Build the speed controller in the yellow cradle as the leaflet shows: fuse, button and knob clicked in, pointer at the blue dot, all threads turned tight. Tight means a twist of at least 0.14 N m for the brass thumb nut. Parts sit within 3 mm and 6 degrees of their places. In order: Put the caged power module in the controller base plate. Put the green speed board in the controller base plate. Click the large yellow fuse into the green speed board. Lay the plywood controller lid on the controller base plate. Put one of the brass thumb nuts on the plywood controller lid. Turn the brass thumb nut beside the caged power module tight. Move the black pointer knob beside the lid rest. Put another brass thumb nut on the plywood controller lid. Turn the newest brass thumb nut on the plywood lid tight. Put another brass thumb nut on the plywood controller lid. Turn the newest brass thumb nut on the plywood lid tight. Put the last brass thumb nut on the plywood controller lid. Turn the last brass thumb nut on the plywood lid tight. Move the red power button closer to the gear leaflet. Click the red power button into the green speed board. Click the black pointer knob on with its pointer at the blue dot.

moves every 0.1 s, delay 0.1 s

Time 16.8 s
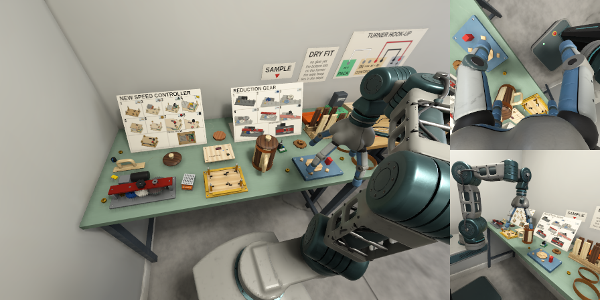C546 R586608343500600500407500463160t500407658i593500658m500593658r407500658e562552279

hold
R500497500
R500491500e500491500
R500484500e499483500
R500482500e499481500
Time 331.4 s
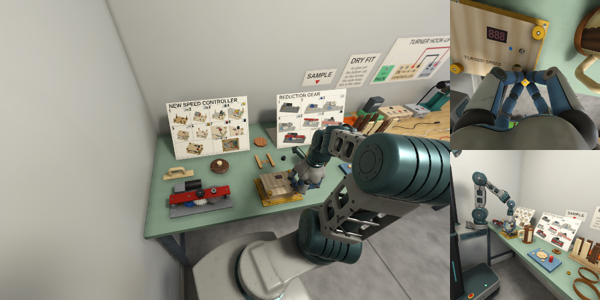C546 R577657348500600500593500463014t500485657i516500657m500518657r483500657e563552290

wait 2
R500501500500503500500
R500501500500518500500
R501501500500534500500
R501501500500529500500
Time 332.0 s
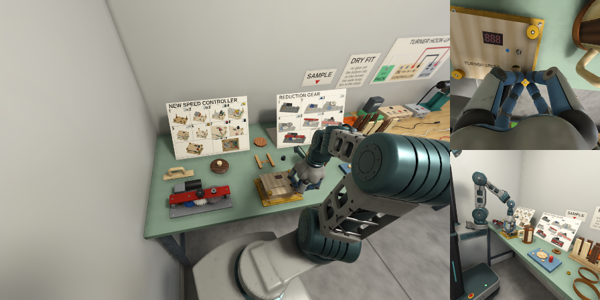C546 R576657348500600500586500449014t500485657i515500657m500518658r483500657e562552290

R500501499500514500500
hold
hold
R500501499499508500500
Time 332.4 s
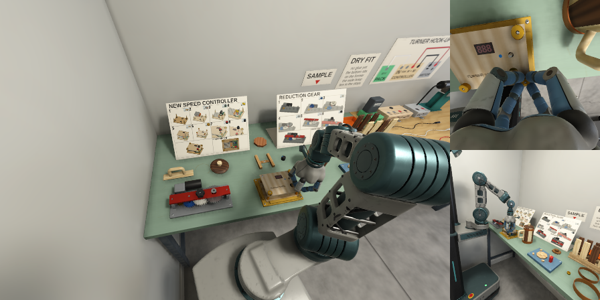C546 R577657348500600500575500434013t500486656i515500657m500518658r483500657e562552290

R500501499499513500500t500516491i475500484m500471483r527500484
R500501499500511500500t500517490i474500483m500470482r528500483
Rm500470481
hold
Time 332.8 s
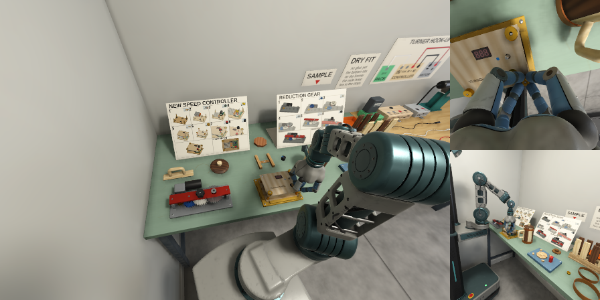C546 R577657348500600500566500425013t500486656i515500657m500518657r483500656e561552290

hold
Rt500509495i486500492m500484492r515500492
Rt500499500i501500500m500500501r501500500
Rt500498500i502500500m500502500r498500500
Rt500496500i504500500m500504500r496500500
Rt500492500i507500500m500507499r491500500
Rt500490500i508500500m500507499r490500500
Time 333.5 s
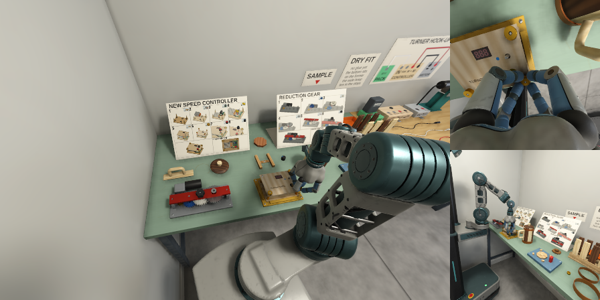C546 R577657348500600500566500425018t500483657i519500657m500520658r482500657e561552290

Rt500490501i505500500m500504499r490500501
Rt500493501m500501500r492500501
R500497501t500497501r497500501
R500490501t500504499i492500497m500491497r507500498
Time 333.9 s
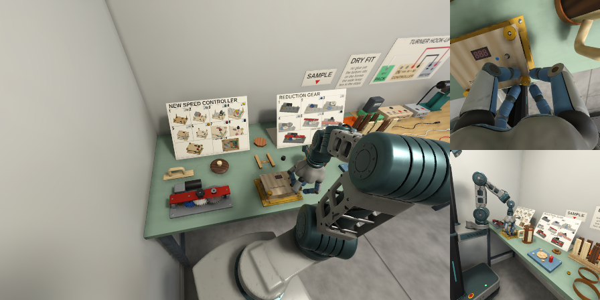C546 R577657348500600500565500424033t500473657i525500657m500526657r473500656e561552290

R497479503500498500500t500513495i481500491m500481491r520500492
R491470508500495500500t500519491i473500485m500473485r529500486
R486465514500484500500t500499501i502500501m500502501r499500501e500500495
R483464518499469500500t500490505i515500507m500515507r487500507
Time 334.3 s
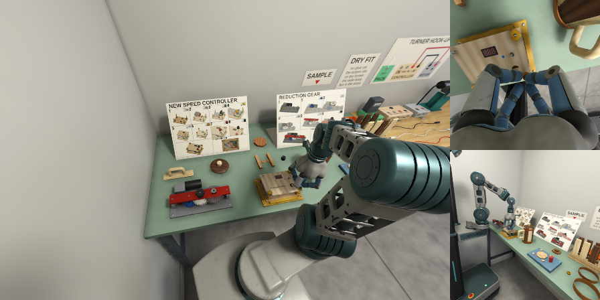C546 R575649350500600501568500427007t500484652i510500650m500511651r488500651e560552287

R483467517499457500500t500489506
R483472517499450500500
R484477516500448500500
R486480515500448500500
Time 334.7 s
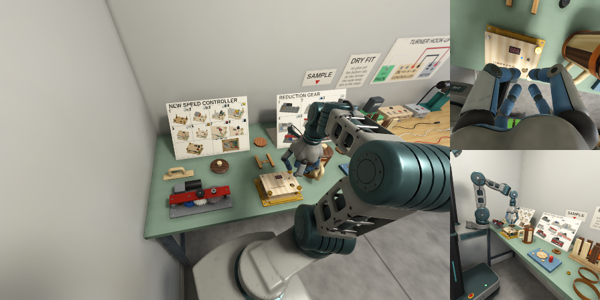C546 R568636357500600500597500474030t500475657i524500657m500524657r476500657e560552287

R487482514500449500500
R487484513499449500500
R487486513499449500500
R487486513500449500500
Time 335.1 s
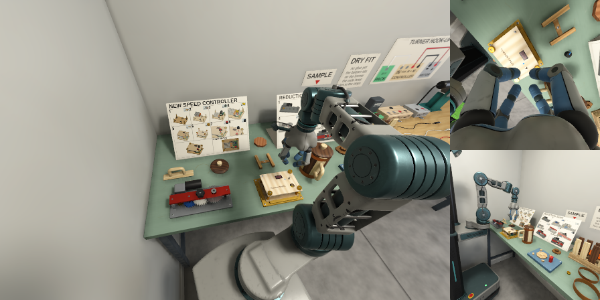C546 R562628363501600500588500548032t500474658i525500657m500525658r475500658e560552291

R487487512500449500500
R488487512500448500500
R488488513500449500500
R487489513500449500500e501501514
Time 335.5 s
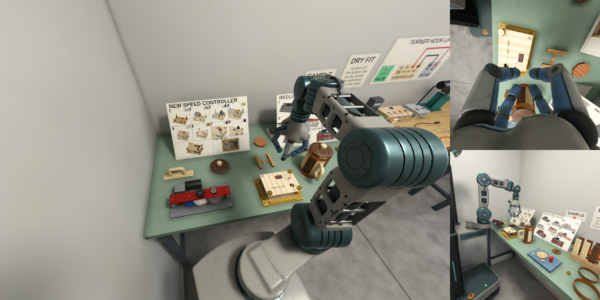C546 R557622368500600500531500595032t500474658i525500657m500525658r475500658e559552296

R486489513500449500500e501502514
R487489513500449500500
R486489515500450500500
R485490515500452500500
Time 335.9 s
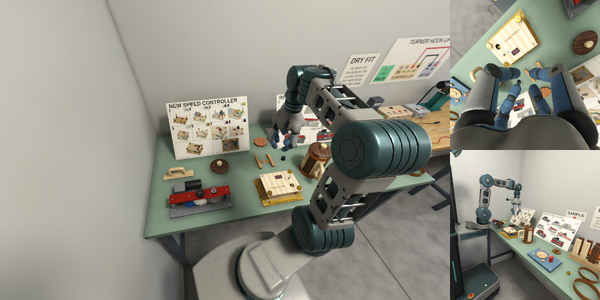C546 R551617373500600500458500591032t500474658i525500657m500525658r475500658e559552302

R485491515500458500500
R484492516500466500500
R485495515500477500500
R487497513500489500500
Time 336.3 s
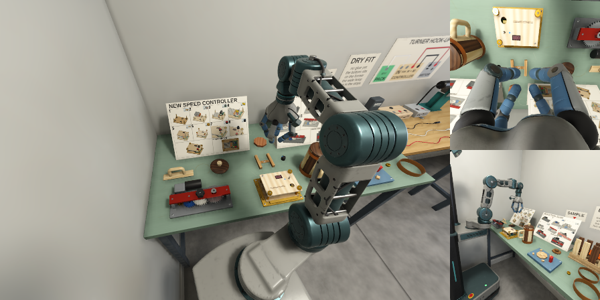C546 R545613380500600500413500549032t500474658i525500657m500525658r475500658e556553309

R491498508
R495499504500499500500
hold
hold
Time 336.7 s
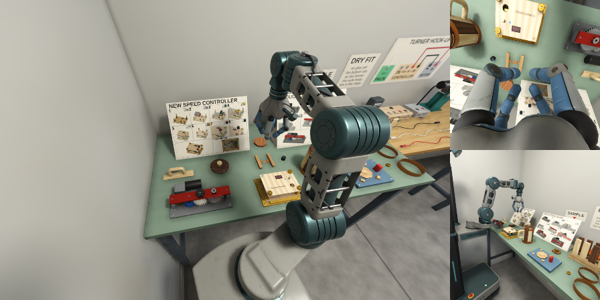C546 R541612384500600500408500540032t500474658i525500657m500525658r475500658e554554313

hold
B499500504
B497500511
B495500519
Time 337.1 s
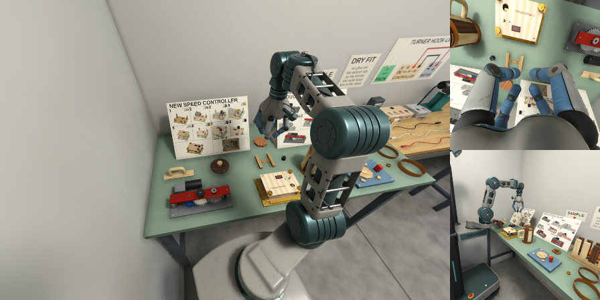C546 R541612384500600500408500539032t500474658i525500657m500525658r475500658e554554313

B493500526
B491500534
B489500541
R499500500 B487499547
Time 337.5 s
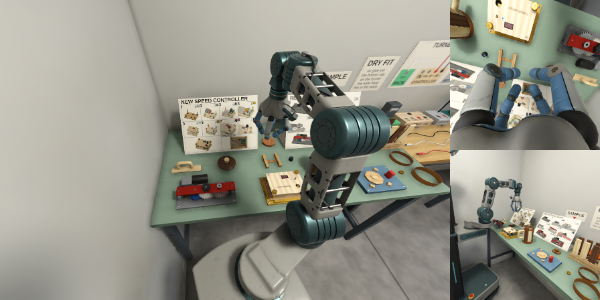C546 R541612384500600500408500539032t500474658i525500657m500525658r475500658e555554313

B485499552
B484499557
B482499562
B481499568
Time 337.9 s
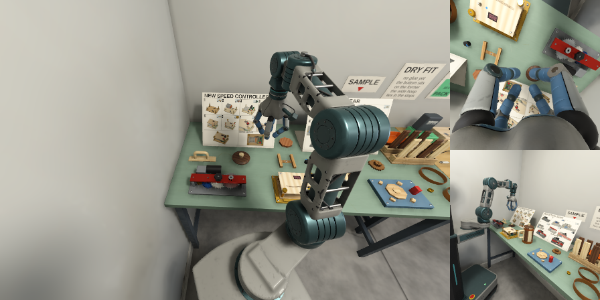C546 R541612384500600500408500540032t500474658i525500657m500525658r475500658e555554314

B480499572
R499500500 B479498576
B478498578
B478498579
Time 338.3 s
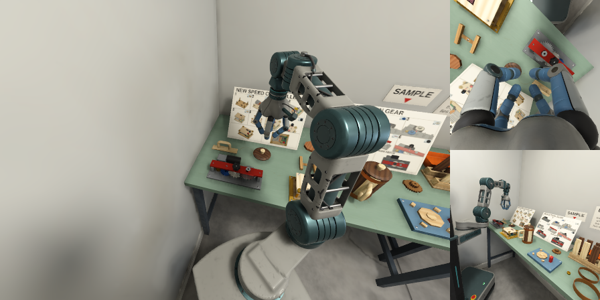C546 R541612384500600500408500539032t500474658i525500657m500525658r475500658e555554314

B478498580
B477498581
B477498581
B477498580
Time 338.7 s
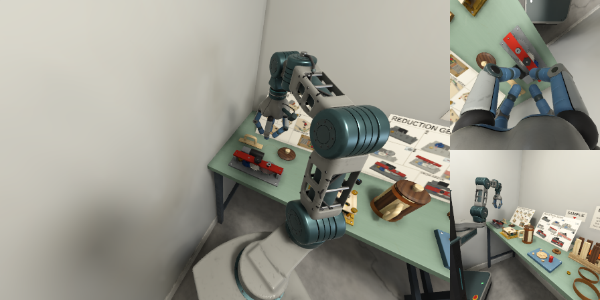C546 R541612384500600500408500540032t500474658i525500657m500525658r475500658e555554314

B478498579
B479498577
B479498574
B480498570
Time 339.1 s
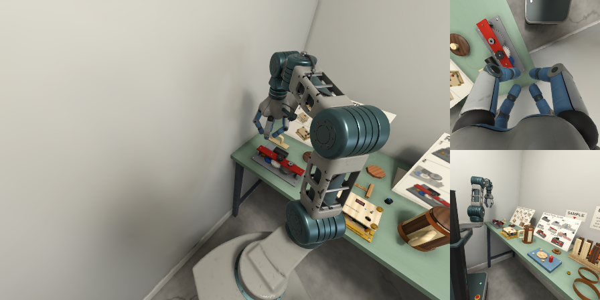C546 R541612384500600500408500540032t500474658i525500657m500525658r475500658e555554314

B482498566
B483498562
R500500500 B484499557
B486499550
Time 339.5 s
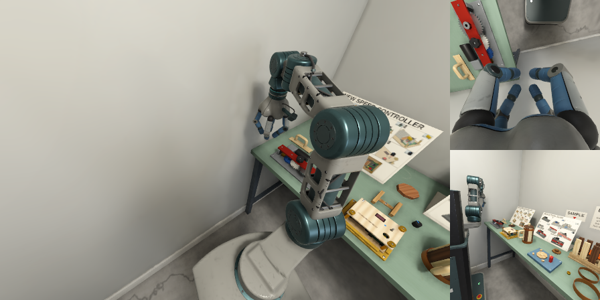C546 R541612384500600500408500539032t500474658i525500657m500525658r475500658e555554314

R501500500 B488499545
B489499539
B491499532
B493499525
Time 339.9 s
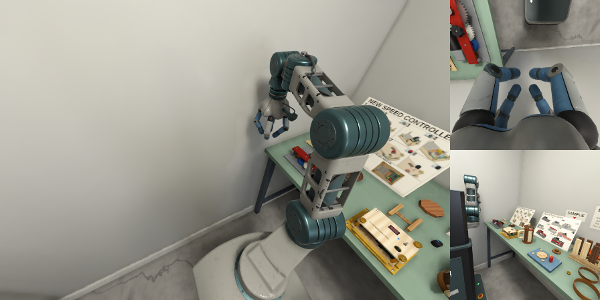C546 R541612384500600500408500539032t500474658i525500657m500525658r475500658e555554314

B495499518
R501500500 B498499511
B499499504
B495499501
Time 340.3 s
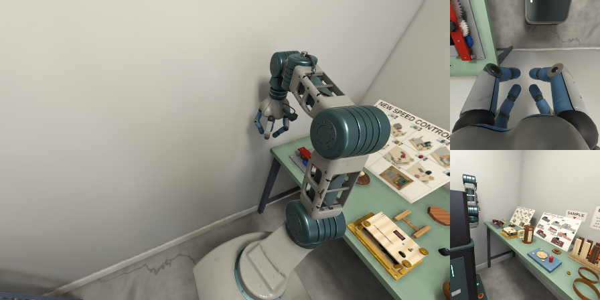C546 R541612384500600500408500539032t500474658i525500657m500525658r475500658e554554313

B489499501
B482499499
B475499497
B469500494
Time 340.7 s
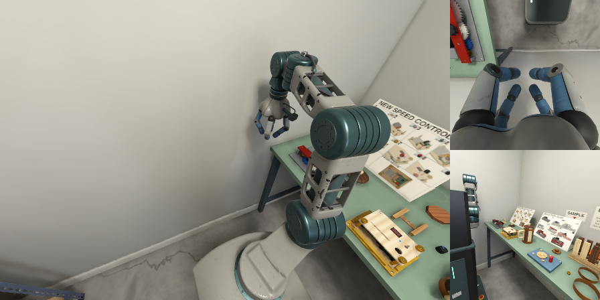C546 R541612384500600500408500539032t500474658i525500657m500525658r475500658e554554314

B464500492
B458500493
B452500494
B447501494
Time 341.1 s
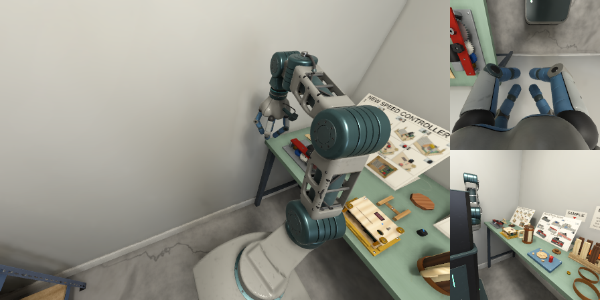C546 R541612384500600500408500539032t500474658i525500657m500525658r475500658e553554315

B443501494
B439501495
B436501497
B433501497
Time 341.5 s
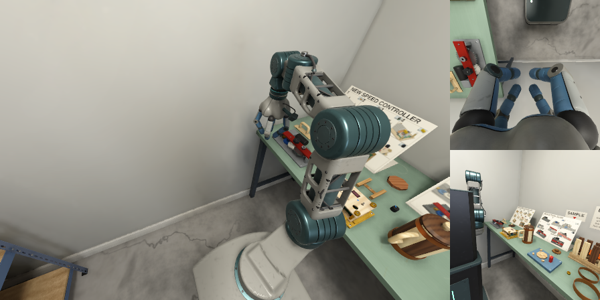C546 R541612384500600500408500539032t500474658i525500657m500525658r475500658e553554316

B431501498
B429501498
B428501499
B428501500
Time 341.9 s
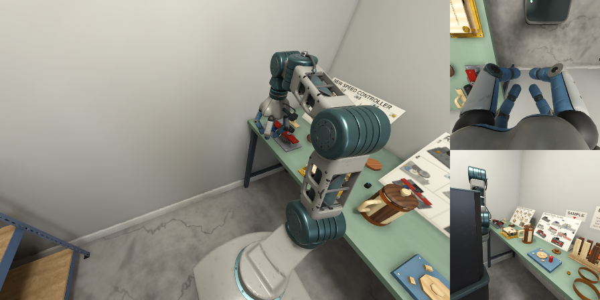C546 R541612384500600500408500540032t500474658i525500657m500525658r475500658e553554317

B429501501
B430501501
B432501502
B434501502
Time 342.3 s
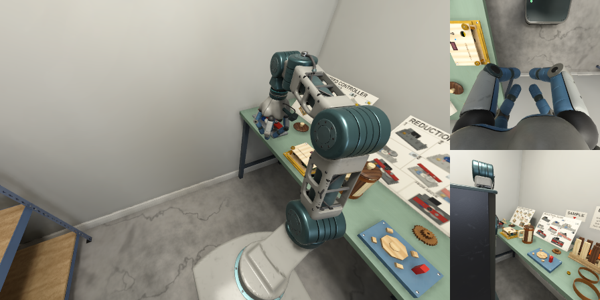C546 R541612384500600500408500539032t500474658i525500657m500525658r475500658e553554317

B437501502
B440501502
B444500503
B449500503
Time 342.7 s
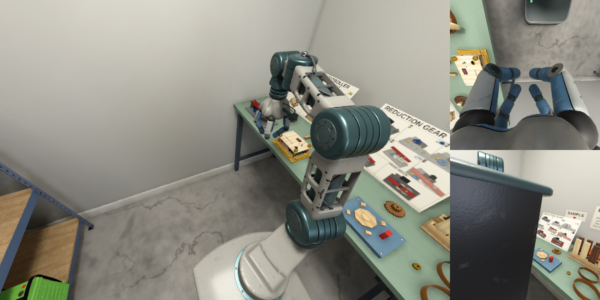C546 R541612384500600500408500540032t500474658i525500657m500525658r475500658e553554316

B454500501
B459500500
B465500500
B471500500
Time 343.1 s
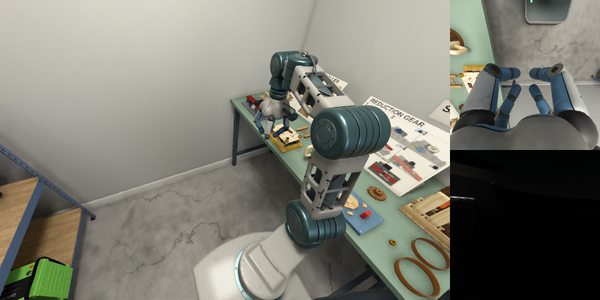C546 R541612384500600500408500539032t500474658i525500657m500525658r475500658e553554315

B477500500
B484500500
B491500500
B497500499
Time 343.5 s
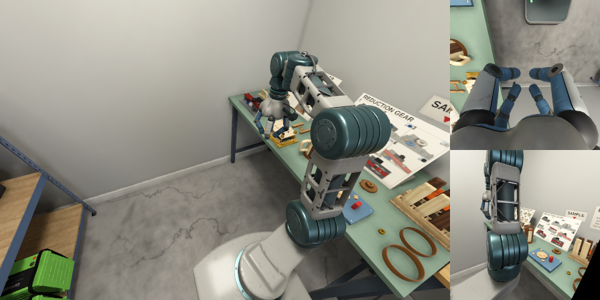C546 R541612384500600500408500539032t500474658i525500657m500525658r475500658e554554314

B501500495
B504500488
B507500480
B509500474
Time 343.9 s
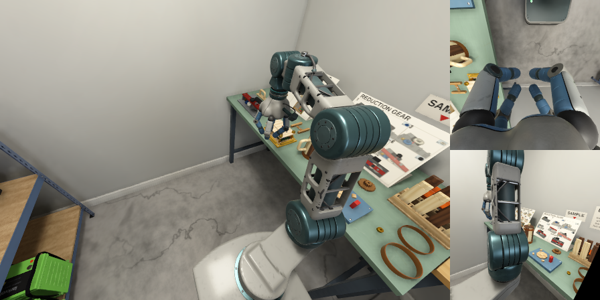C546 R541612384500600500408500539032t500474658i525500657m500525658r475500658e554554313

R501500501 B511500468
R501500500 B513500461
B514500455
R501501500500501500500 B516500450
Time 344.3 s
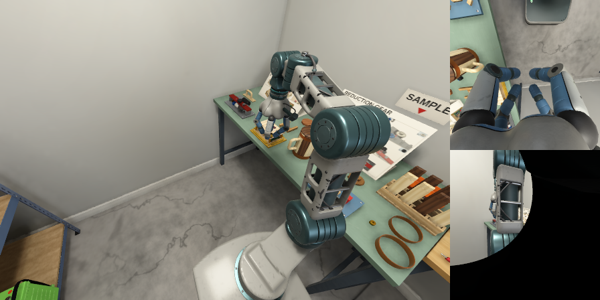C546 R541612384500600500408500539032t500474658i525500657m500525658r475500658e554554313

B519499445
B521499439
B522499434
B523499430
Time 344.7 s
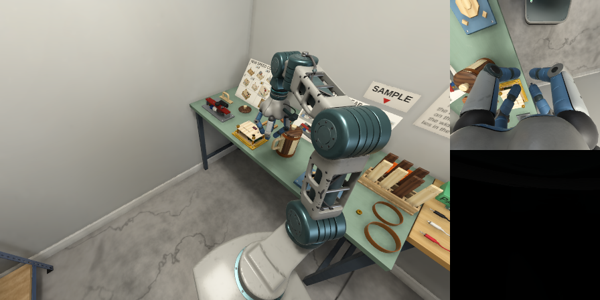C546 R542612384500600500408500540032t500474658i525500657m500525658r475500658e554554312

B524498426
B526498422
B527498420
B527498419
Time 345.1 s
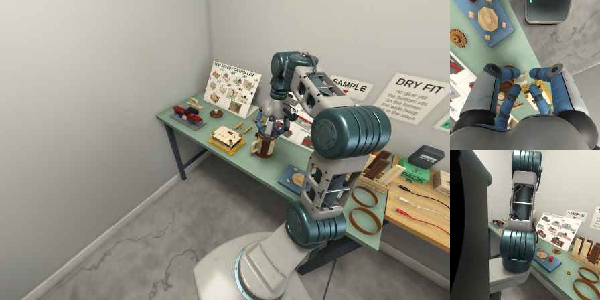C546 R542612384500600500408500540032t500474658i525500657m500525658r475500658e553554312

B527498416
R501499500 B528498415
B529497415
R500500500 B529497415
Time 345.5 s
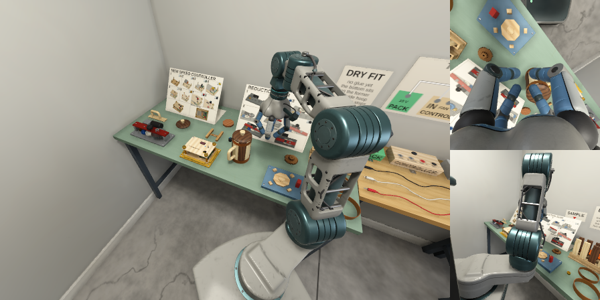C546 R542612384500600500408500540032t500474658i525500657m500525658r475500658e553554312

B528497417
B527497420
B527498422
B527498424
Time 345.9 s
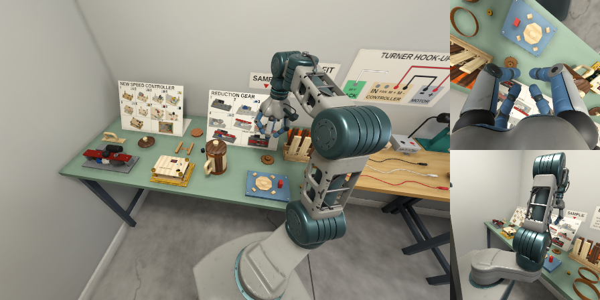C546 R542612384500600500408500540032t500474658i525500657m500525658r475500658e553554312

B526498426
B524498428
B522498433
B521498438
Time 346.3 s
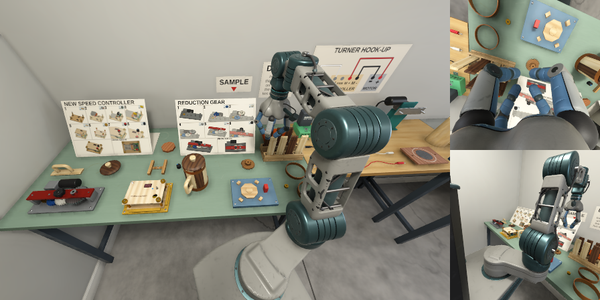C546 R542612384500600500408500540032t500474658i525500657m500525658r475500658e553554313

B520498443
B518498448
R499500500 B516498453
B514499460
